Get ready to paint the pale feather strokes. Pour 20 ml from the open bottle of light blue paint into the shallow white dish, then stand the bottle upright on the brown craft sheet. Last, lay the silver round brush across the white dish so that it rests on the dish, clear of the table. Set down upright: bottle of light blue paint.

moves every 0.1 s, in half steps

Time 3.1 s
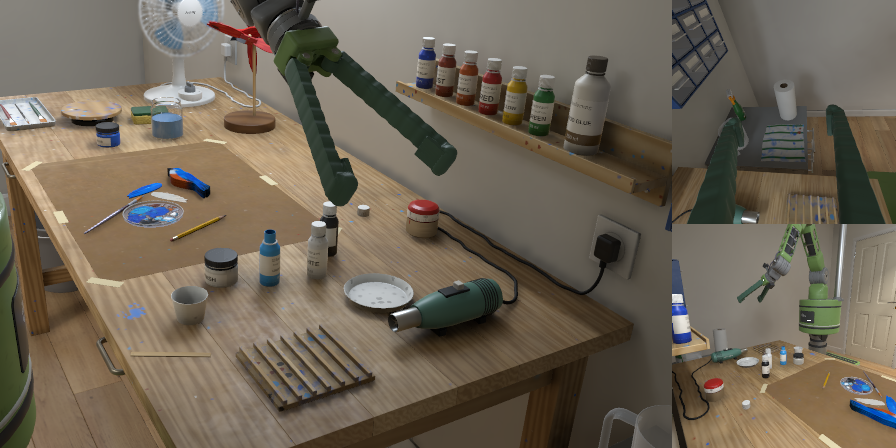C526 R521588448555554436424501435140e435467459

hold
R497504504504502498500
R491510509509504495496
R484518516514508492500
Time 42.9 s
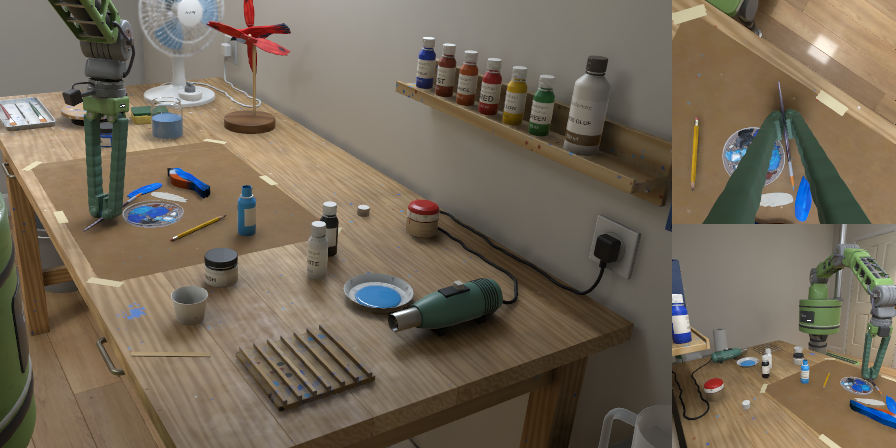C526 R394663582495599486405500533002e393530512

R501474502
hold
hold
hold
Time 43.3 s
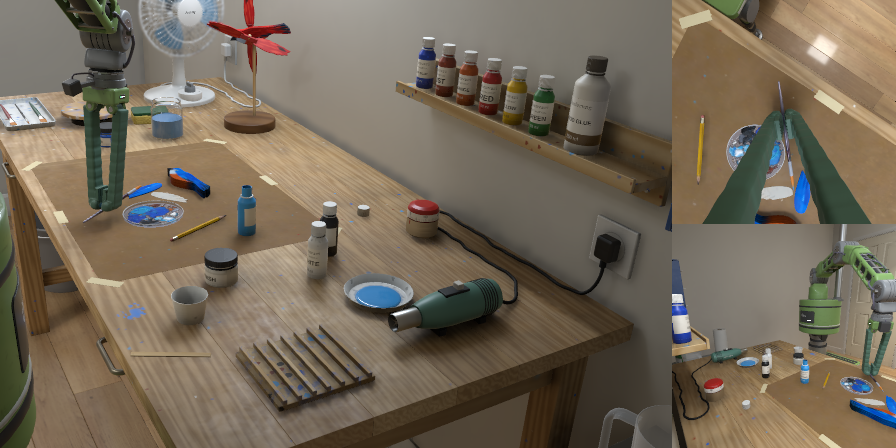C526 R394660583495599486405500533002e393528511

R511488496500502500500
R527474492498504501500
R550460486498506501500
R566454479496506500500
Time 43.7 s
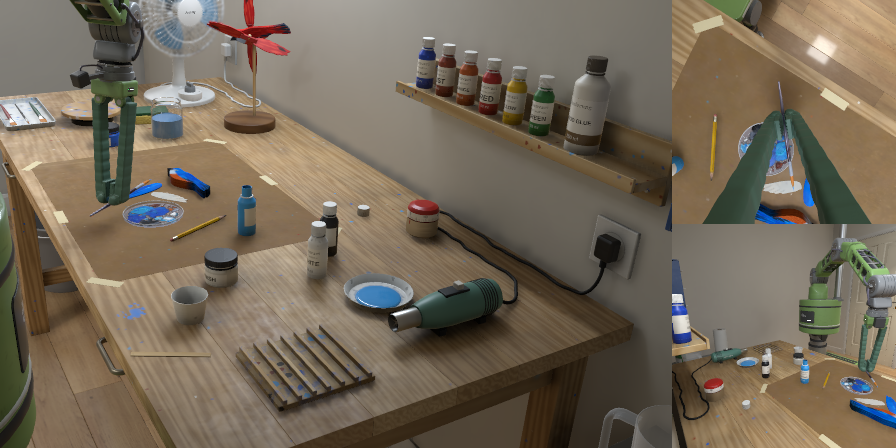C526 R400655581495599486406500535002e396523510

R579448477496508500500
R586452473496510500500
R587458468496510502500
R589462467498508501500
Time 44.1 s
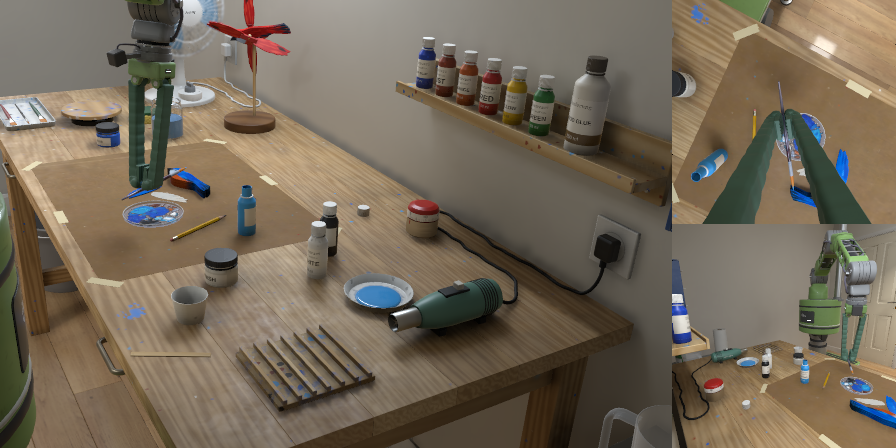C526 R418644575492598484409500542002e407514506

R590466464497508499500
R591470461497510499500
R591474461497510499500
R591474461497510499500
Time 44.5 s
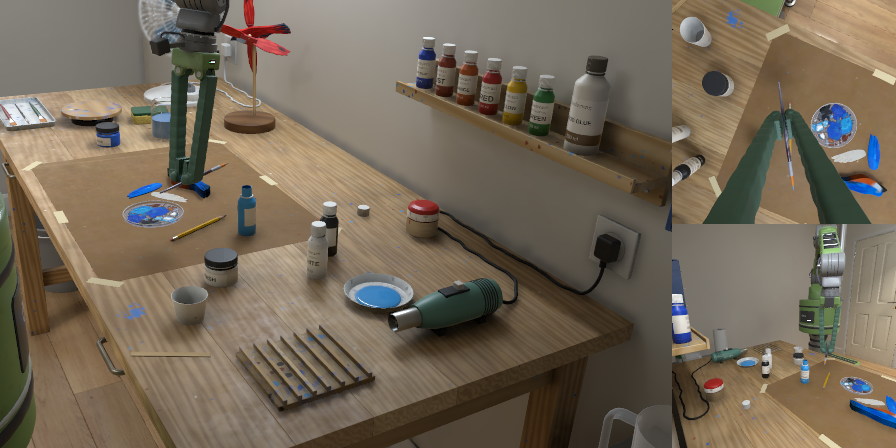C526 R438637566491598484412500548002e418507501

R590476460497510499500
R590480457499510498500
R592482456500510500500
R589482455500510500500
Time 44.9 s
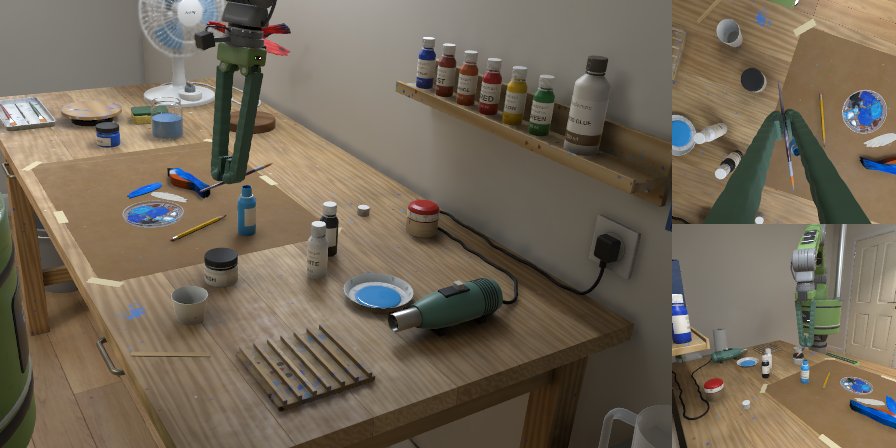C526 R459632557489598485417499555002e430504494

R589486455499510498500
R588486453499510498500
R589490451501510497500
R590494448501510497500
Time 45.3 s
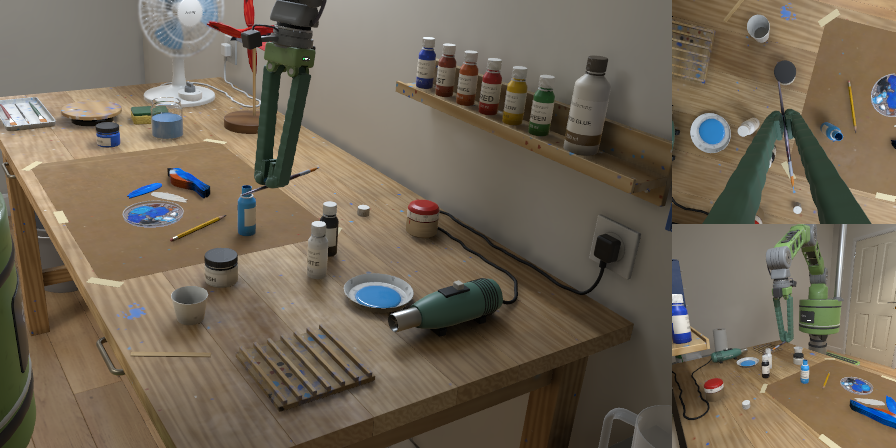C526 R479629546488598486421499562002e440502487

R587500447501510497500
R587510447501510497500
R586522448501510497500
R578534448501510497500
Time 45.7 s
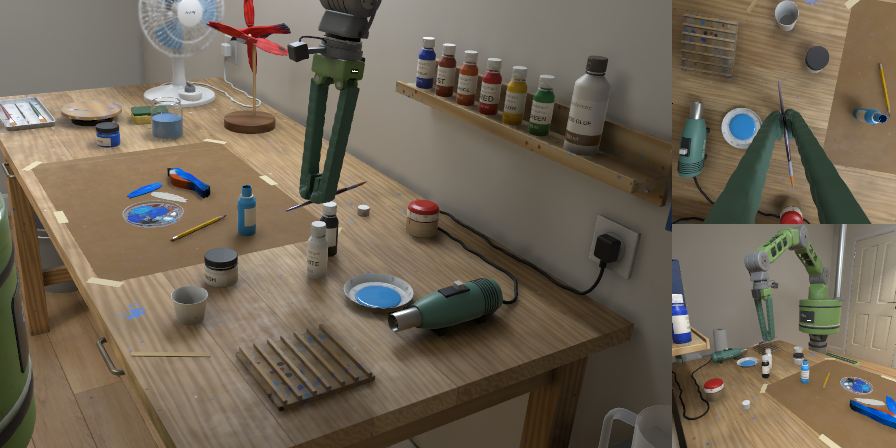C526 R498631534488599488426499568002e451505480

R569550451501510497500
R562562454501510497500
R554574457501508497500
R547578458501506497500
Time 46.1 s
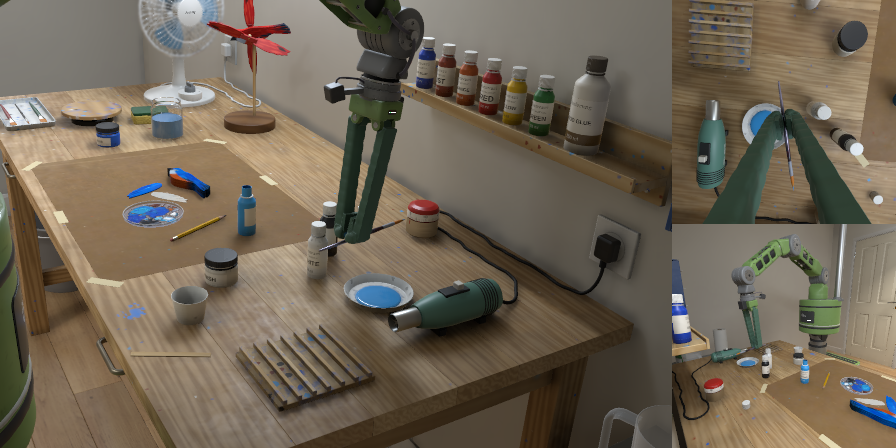C526 R512645524488599490432499573002e460515476

R539574463501506497500
R529562470501506497500
R517546481
R509530491
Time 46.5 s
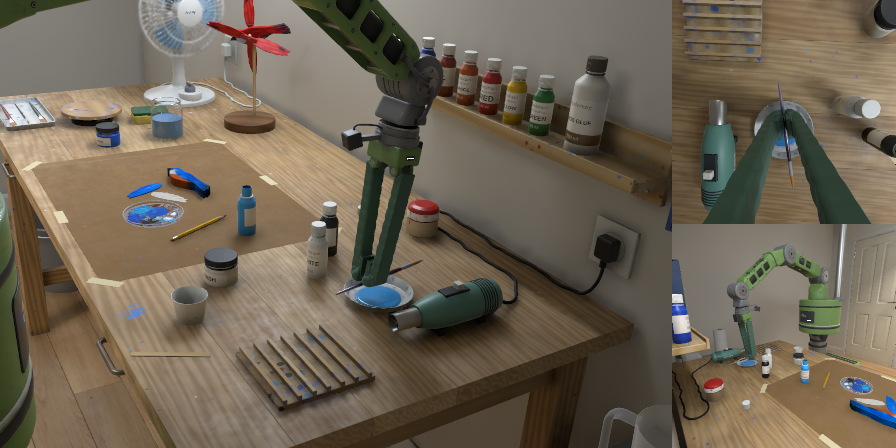C526 R519659517488599491435499576002e466525473

R504520498
R502516499
R500510500501500497500
hold
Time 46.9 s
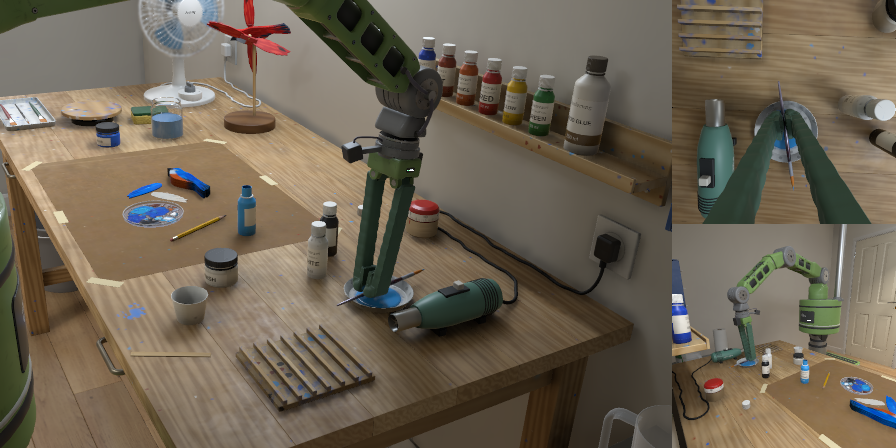C526 R519662516489599491434500576003e466527473

hold
hold
R501500502500500500507
hold
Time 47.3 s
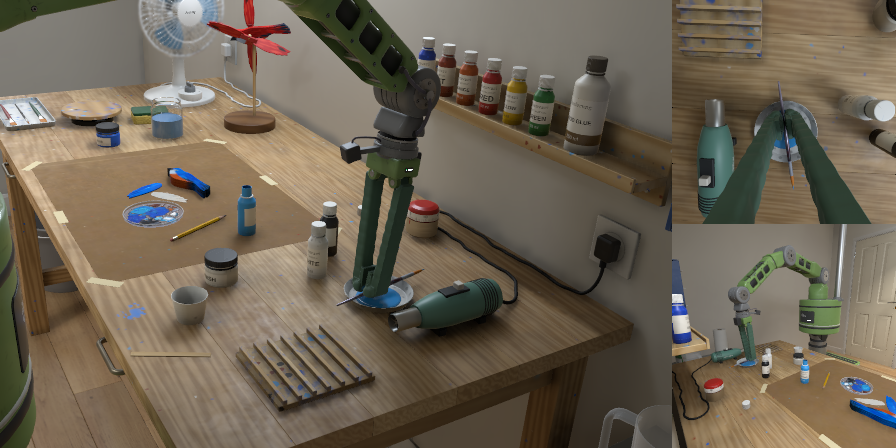C526 R519662517489599491434500576003e466526473

hold
hold
hold
hold
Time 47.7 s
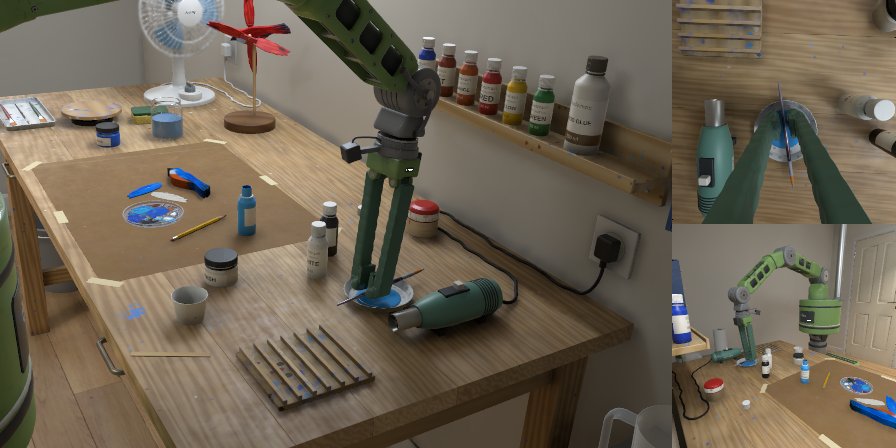C526 R519662517489599491434500576013e466527473

R500498500
R500486500
R500470500500500500511
R496450497504500495500
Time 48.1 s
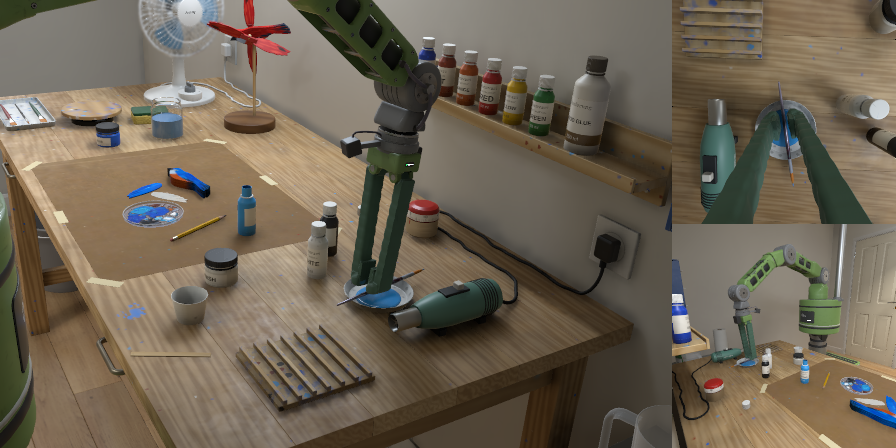C526 R519659517489599491434500576013e466524473

R491434491508500489535
R481426483514500483500
R472428479516500480537
R470434475516500480500
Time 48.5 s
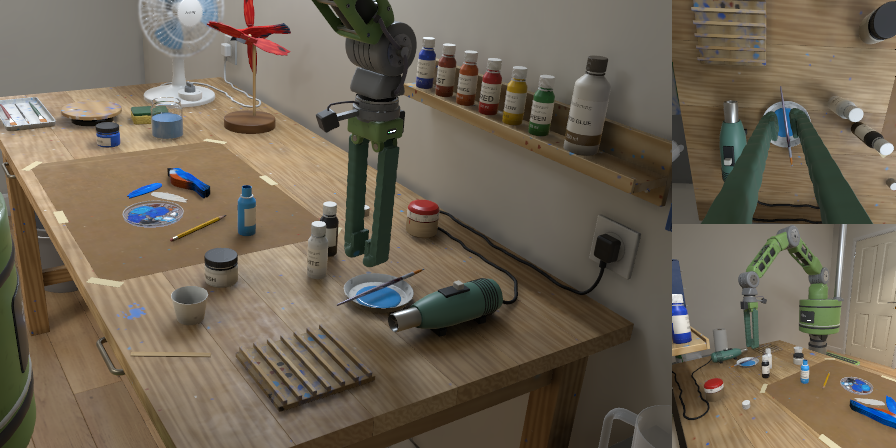C526 R516644514502600501435501576024e458496467

R469444476514500483500
R476460481510500490500
R483474486506500494500
R493488492503500496500
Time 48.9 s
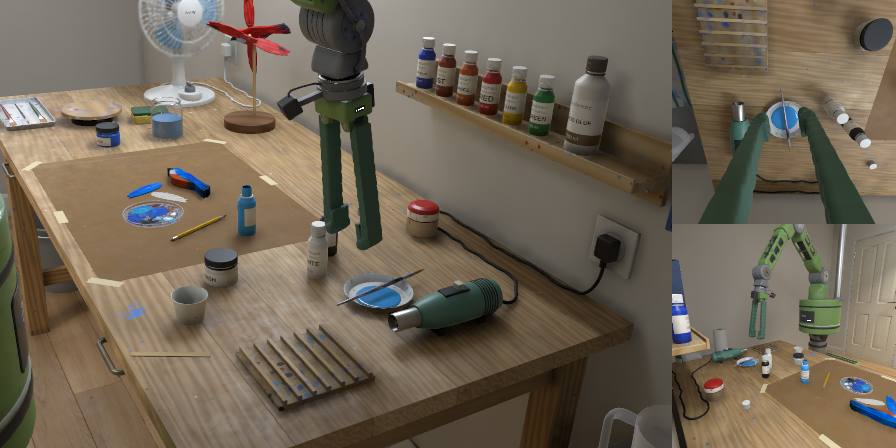C526 R510634509513599510435501576050e450480460

hold
R500500500
hold
hold
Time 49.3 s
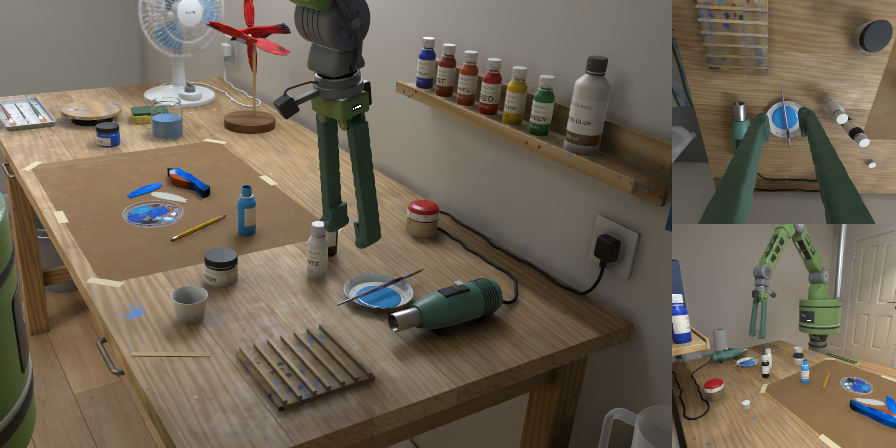C526 R510633509514598511435501576050e450479460

hold
hold
hold
hold
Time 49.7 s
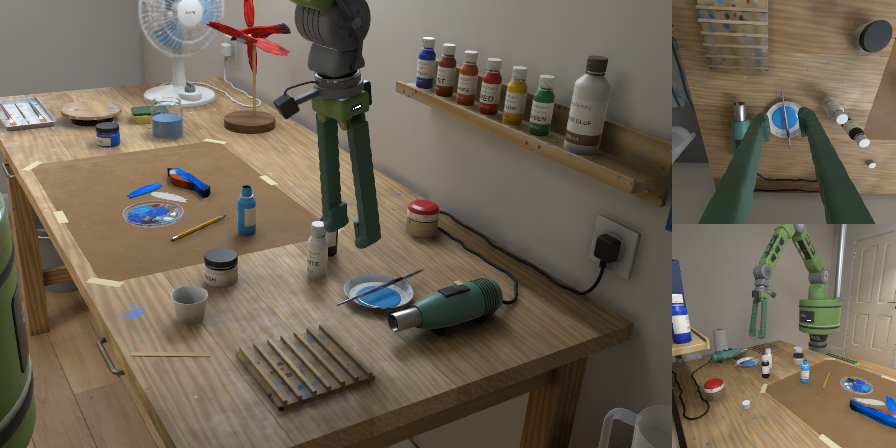C526 R510633509514599510435501576050e450479460

hold
hold
hold
hold
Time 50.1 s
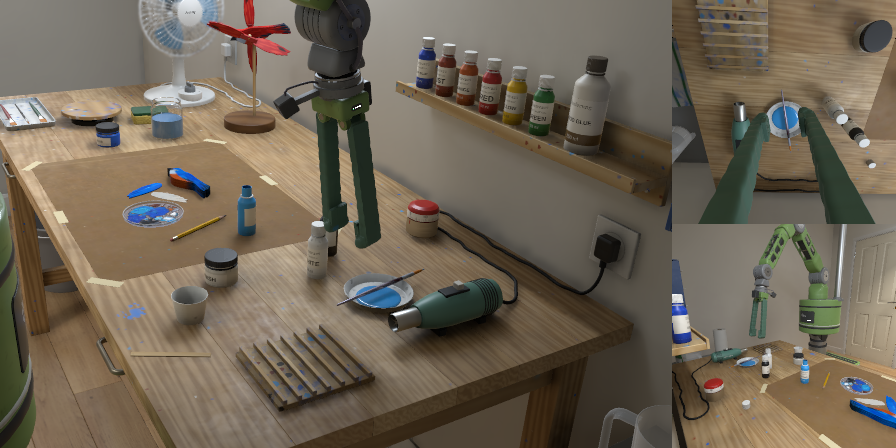C526 R510633509514599510435501576050e450479460

hold
hold
hold
hold
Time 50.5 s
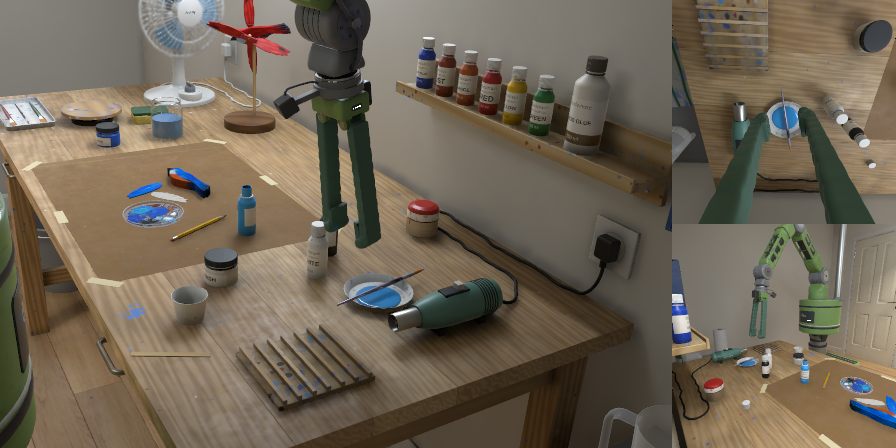C526 R510633509514599510435501576050e450479460

hold
hold
hold
hold
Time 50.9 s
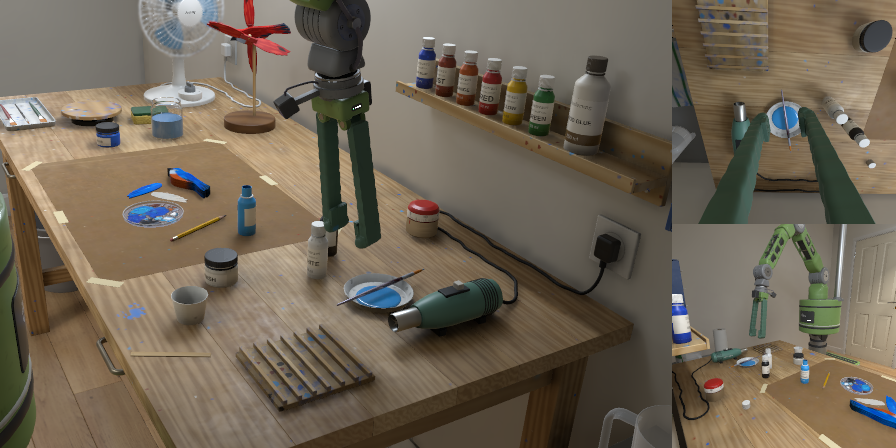C526 R510633509514599510435501576050e450479460

done
